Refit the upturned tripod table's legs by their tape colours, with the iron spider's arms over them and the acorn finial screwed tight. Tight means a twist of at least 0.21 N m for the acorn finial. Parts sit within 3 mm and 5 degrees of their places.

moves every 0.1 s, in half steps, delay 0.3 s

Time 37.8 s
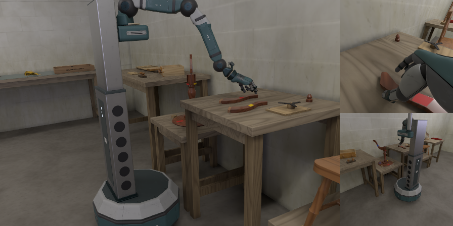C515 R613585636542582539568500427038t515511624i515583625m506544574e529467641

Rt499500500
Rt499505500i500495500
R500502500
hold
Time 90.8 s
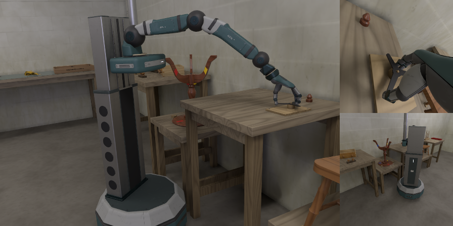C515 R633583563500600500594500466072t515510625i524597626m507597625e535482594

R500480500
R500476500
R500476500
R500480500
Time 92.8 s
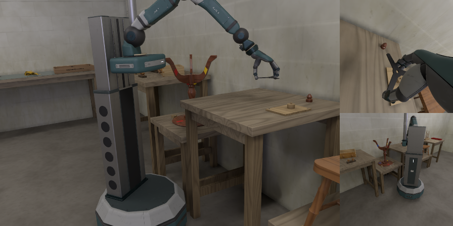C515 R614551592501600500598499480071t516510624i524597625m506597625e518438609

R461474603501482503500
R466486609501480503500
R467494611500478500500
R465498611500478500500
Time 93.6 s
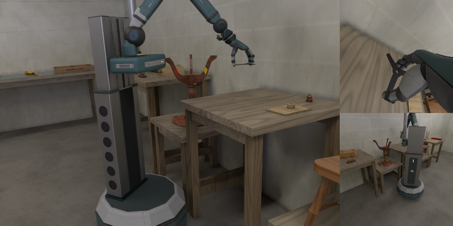C515 R596540633501600500600499506071t516510624i524597625m506597625e504425625

R443500602502478501500
R439500600502478501500
R434498597500476500500
R429498593500476500500
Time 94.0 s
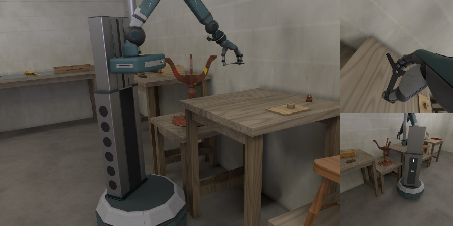C515 R585540654502600500597499522071t516511624i524597625m506597625e498422632

R424500589502476501500
R420500586502476501500
R417500583500476500500
R413498577500476500500
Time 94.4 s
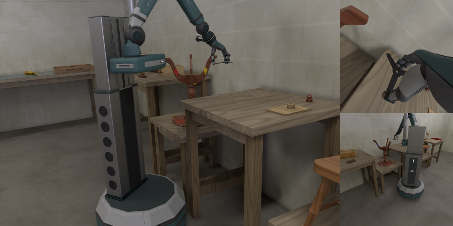C515 R571540674502600500592498539071t516511624i524597625m506597625e492420638

R410500574502476501500
R410500574502474501500t499507500i501497501
R416506580500474500500
R429510591500474500500
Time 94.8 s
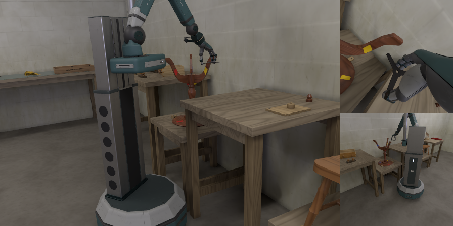C515 R554540690502600500584498555071t516510624i524597625m506597625e485417642

R449516603499476502500
R463520610502478501500
R473526611502480501500
R477534606502482501500
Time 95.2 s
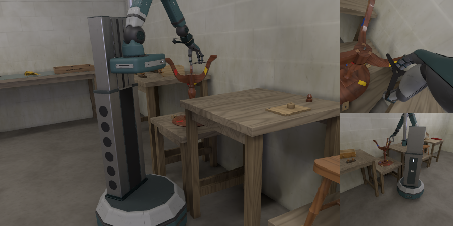C515 R538541707502600501571498570071t515510624i524597626m506597625e482419649

R481546582500486500500
R487554555502492501500
R494552527503496499500
R497540510
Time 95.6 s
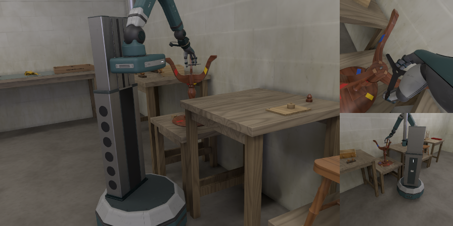C515 R533548728501600501561499579071t515510624i524597626m506597625e486426662

R497522501t501507500
hold
hold
hold
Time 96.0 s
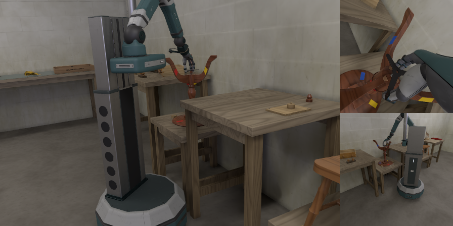C515 R532558733502600501558498581071t515510624i524597626m506597625e489432668

R501502498
R503504499
R503506499
R503504499
R501502498
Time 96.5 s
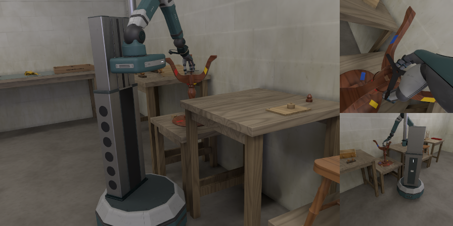C515 R532558733502600502558498581071t515510624i524597626m506597625e489432668

hold
hold
R500502500
hold
R500504500
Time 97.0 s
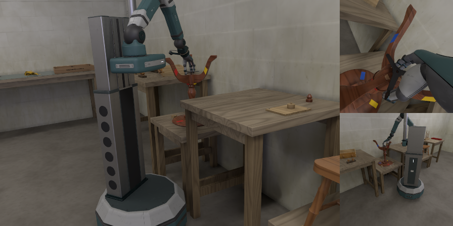C515 R532559733502600502558498581071t515510624i524597626m506597625e489433669

R501506498
R501508498
R500508500
hold
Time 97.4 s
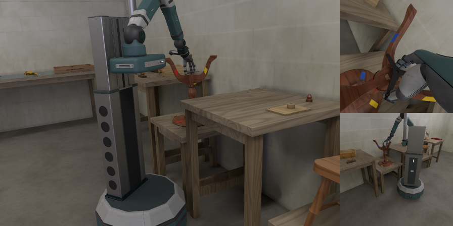C515 R532560733502600502558498581071t515510624i524597626m506597625e490433669

Rt502508500i499497501
hold
hold
R500502500t500504500i500498500m500499500
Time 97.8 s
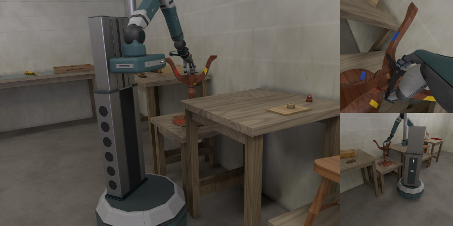C515 R532561733502600502559497581071t515510624i524597626m506597625e490434670

R501502503t499500500i501500500m500499500
Rt499498500i501502500m500502500
R503502505t499496500i501504500m500505500
R503502505i500503500
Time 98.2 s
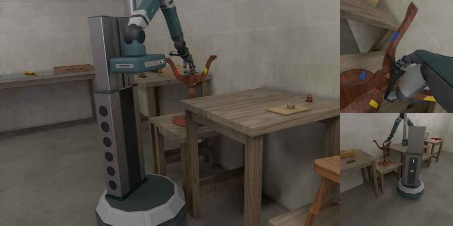C515 R532561733502600502558497581072t516510625i523597626m506597625e490434670

R503502505i500499500
Ri500494500
hold
Ri500496500
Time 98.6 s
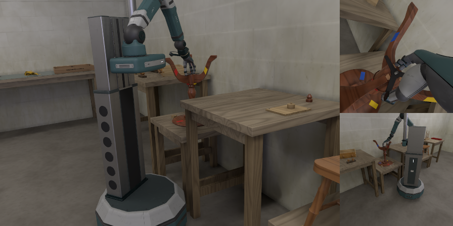C515 R533561734502600502558497581080t516506625i524601626m506600625e490434670

Rm500502501
R502500501t500501500
R507498498503502499500
R513492493506504495500m500497500
R522486490511506493500m500493500
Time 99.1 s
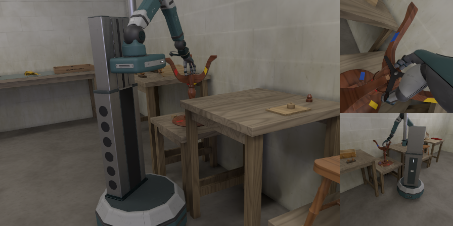C515 R533561734502600502559497581078t515505625i524594626m506602626e491434670

R528484490513506492500
R530492499511506493500
R529500507t500493500i500501500
R525504514
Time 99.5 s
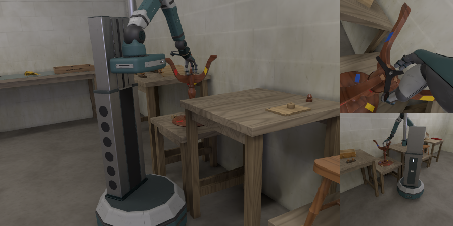C515 R537559733507599508561489578075t515506625i524594626m506597626e492434668

R518508516500500500500t500493500
R510508514t500496500
R503508511
R496506507
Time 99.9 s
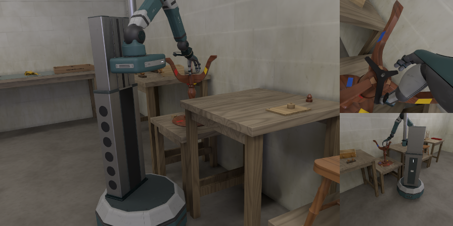C515 R542559736508599510562487577082t515498625i524595626m506596626e494436670

R490502505501498498500t501502500
R488500505501498498500t501503500
R486500504500498500500t501503500
R488500505500498500500t501503500
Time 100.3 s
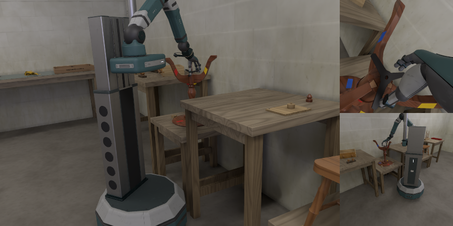C515 R542560737508599510562487578085t514495624i524595626m506596626e494437671

R488500505t501503500
R487500507500498500500t502503500
R487500507500498500500
R489500507501498498500
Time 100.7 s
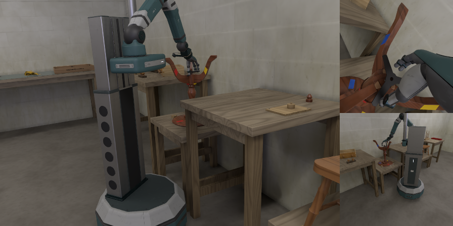C515 R539560738508599511560487579083t515498624i524595626m506596626e493437671

R489500507501498498500t501501501
R489500507500498500500
R489500507500498500500
R492502506
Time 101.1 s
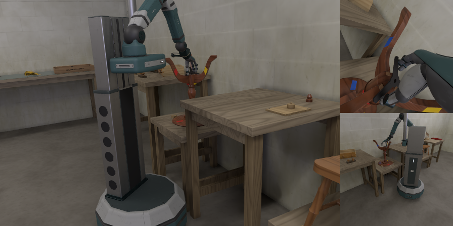C515 R537560740508599511559486580081t515499624i524595626m506596626e492437672

Rt505501501
hold
Rt508501501
hold
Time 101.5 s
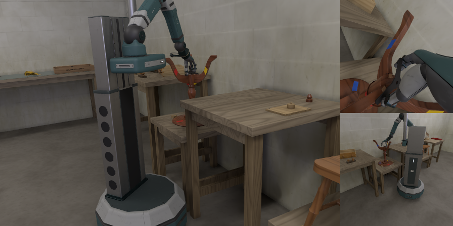C515 R535560741508599511557487581081t511499625i524595626m506596626e491437672

R497502503t509501500
R496502505502500501500t510501500
R496504507t511501500
R496504505500500500500t512502501
R497504503t513504501
Rt514505501
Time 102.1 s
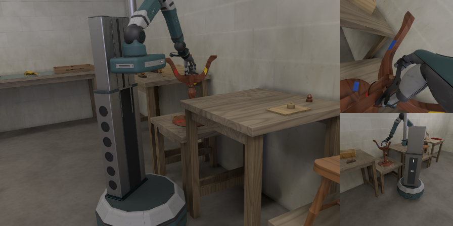C515 R534560742508599511557487581083t511497624i524595626m506596626e491437673

Rt515506501
Rt515507501
Rt516507502
R506502495t517508502
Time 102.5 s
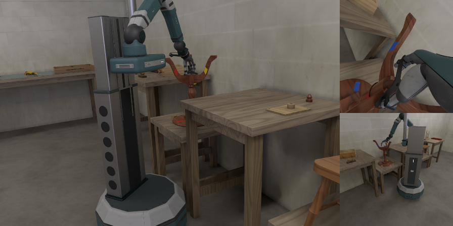C515 R534560742507599510556488582085t511496623i524595626m506596626e490436673

R509496492
R509488492504504499500t516509501
R511480493
R517484486502506501500t493498500
R518498483t488495500
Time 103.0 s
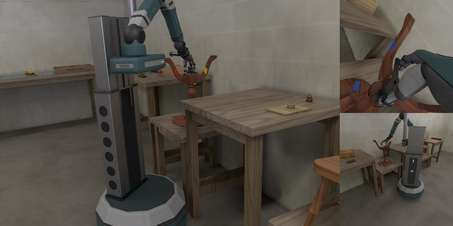C515 R534558741508599511557487581078t526502625i524595626m506596626e490435672

R514512490500504500500t489495499
R508520496
R503518499
R502512501t499499500
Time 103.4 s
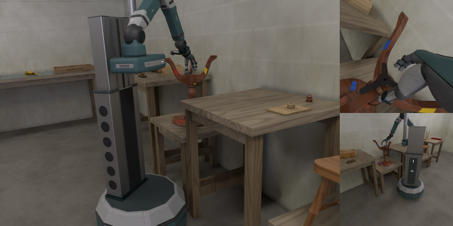C515 R537557739508599511559486579081t518500625i524595626m506596626e491435670

R497506503
R494502505500498500500
R492500506
R492500506500498500500
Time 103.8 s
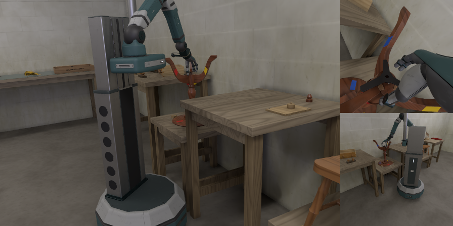C515 R537560739508599511559486579082t516498624i524595626m506596626e492437672

R492500506500498500500
R492498506500498500500
hold
R497500501
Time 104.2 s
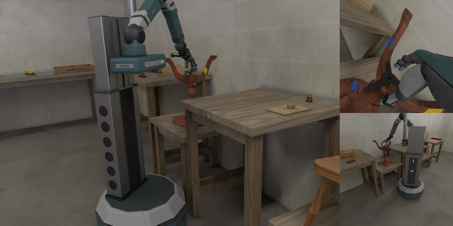C515 R536560740508599511558486580082t515498624i524595626m506596626e491437672

hold
hold
hold
hold
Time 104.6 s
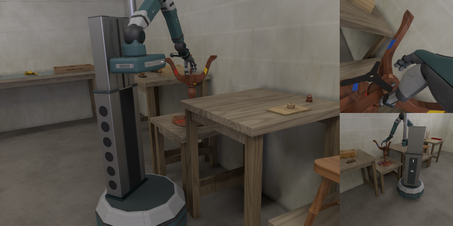C515 R535560741508599511558486580082t515498624i524595626m506596626e491437673

hold
hold
hold
hold
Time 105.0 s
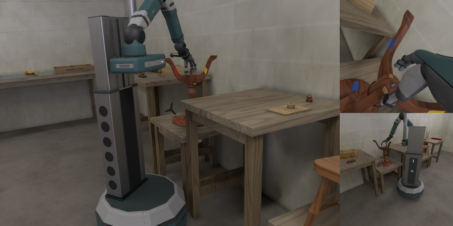C515 R535560741508599511558486581082t515498624i524595626m506596626e491437673

hold
Rt501501500
hold
hold
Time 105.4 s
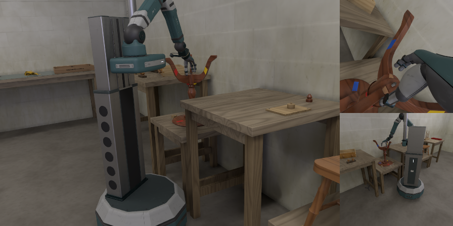C515 R535560741508599511558486581082t515498624i524595626m506596626e491437673

hold
hold
Rt502500500
hold
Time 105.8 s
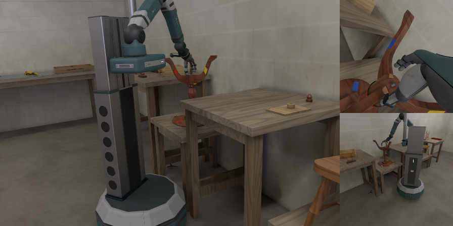C515 R535560741508599511558486581082t515498624i524595626m506596626e491437673

hold
R500496500
R501478496
R503458490t501501500
R500442475495502503500t500501500
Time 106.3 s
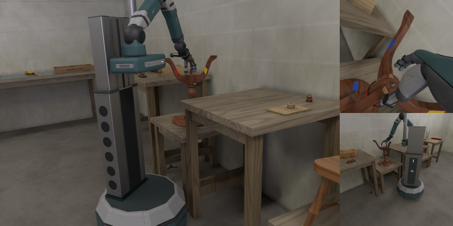C515 R535560741508599511558486581083t515498624i524595626m506596626e491437672

R493440456491504508500t499500500
R485452434486506510500
R480470418484508512500
R475480412483508514500
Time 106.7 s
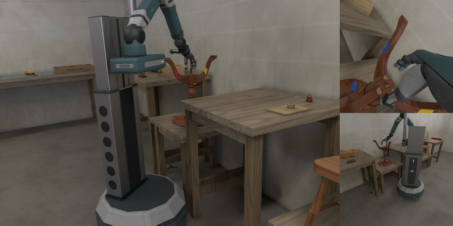C515 R535551737507599509559489580082t516499624i524595626m506596626e487428665

R475482414483508514500
R477484421483506514500
R479486435486506512500
R484490451489504509500
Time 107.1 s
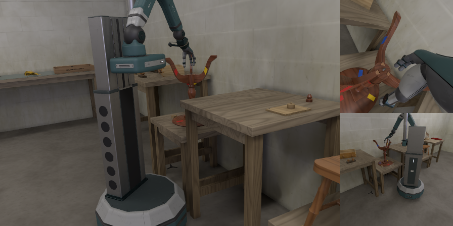C515 R530545720498600498563503577082t515498624i524595626m506596626e481420654

R488494465492504506500
R495496482494502505500
hold
R501500498
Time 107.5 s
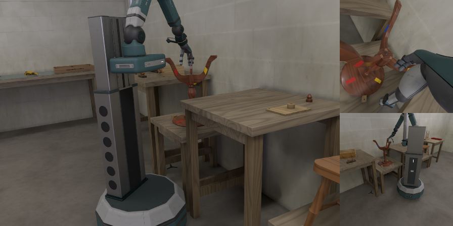C515 R525542707491599490566514574082t515498624i524595626m506596626e478417647

hold
hold
hold
R517500480502508501500
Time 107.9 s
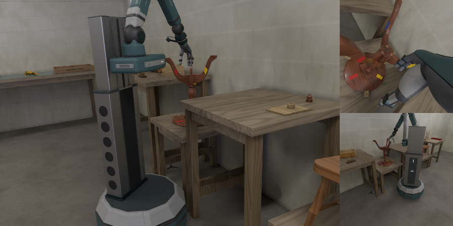C515 R525542706489599488566516573082t515498624i524595626m506596626e477416647

R533500456502518501500
R546500426504528501500
R556500409503536503500
R555500398503540503500
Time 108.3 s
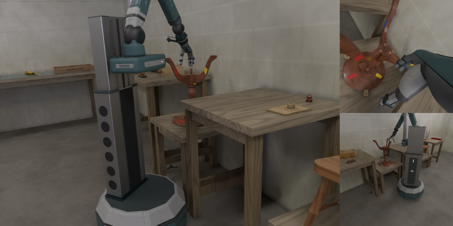C515 R528542702488599489570516569082t515498624i524595626m506596626e478416645

R551500392503540503500
R544500386504540501500
R540498385504540501500
R531498394504538501500
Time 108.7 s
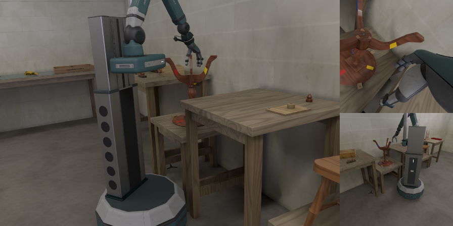C515 R538542682484599496586516548082t515498624i524595626m506596626e480415638

R522500409502532501500
R515500427502524501500
R509500446500516500500
R506500468500510500500
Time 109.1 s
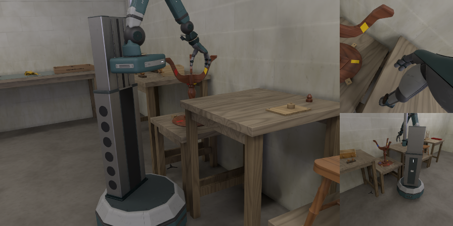C515 R545541662483598504596516523082t515498624i524595626m506596626e479414631

hold
hold
hold
B499500500
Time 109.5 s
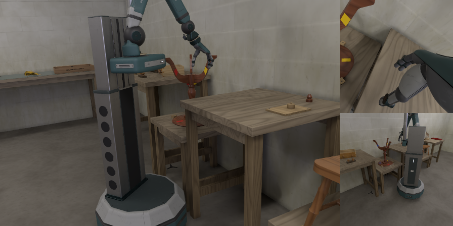C515 R546542655483598506598516515082t515498624i524595626m506596626e479413629

B496500500
B490500500
B483500498
B476500494
B470501491
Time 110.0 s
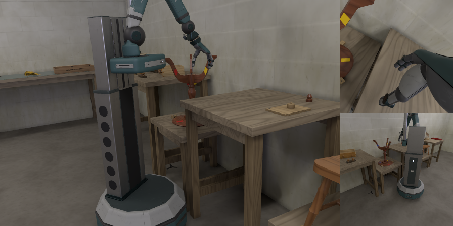C515 R545542656483598506597516516082t515498624i524595626m506596626e478413630

B464501489
B457501490
B451502491
B446502491
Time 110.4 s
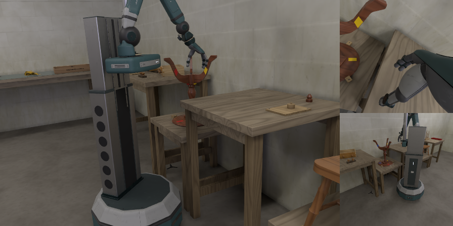C515 R535542662483598506597516517082t515498624i524595626m506596626e467413636

B442502494
B438502496
B435502496
B431502498
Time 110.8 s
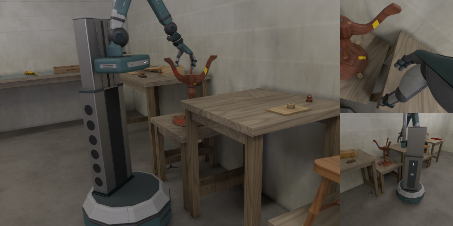C515 R516542671483598506597516516082t515498624i524595626m506596626e447413646

B429502500
B427502501
B426502502
B425502503
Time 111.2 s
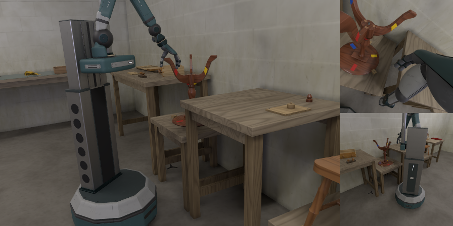C515 R491542684483598506598516515082t515498624i524595626m506596626e421413659

B426501504
B427501504
B429501503
B431501502
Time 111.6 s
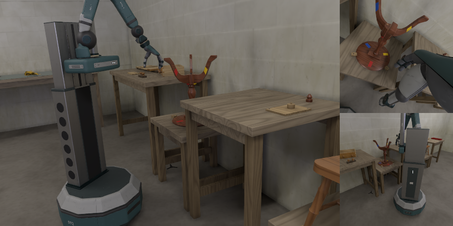C515 R464542698483598506598516515082t515498624i524595626m506596626e393413675

B434501503
B438501503
B442501503
B446500503
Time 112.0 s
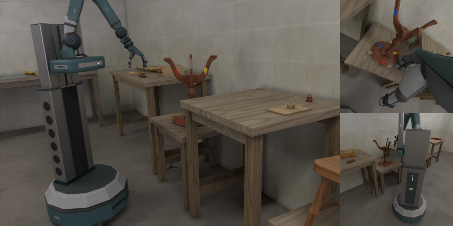C515 R437542713483598506598516515082t515498624i524595626m506596626e367413689

B452500503
B457500503
B463500502
B469500502
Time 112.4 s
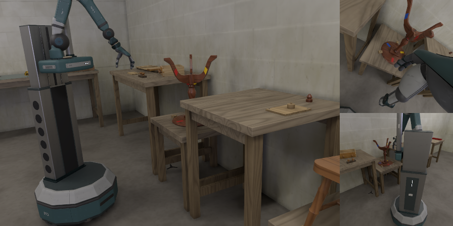C515 R416542725483598506598516515082t515498624i524595626m506596626e347413700

B476500502
B483500502
B490500501
hold
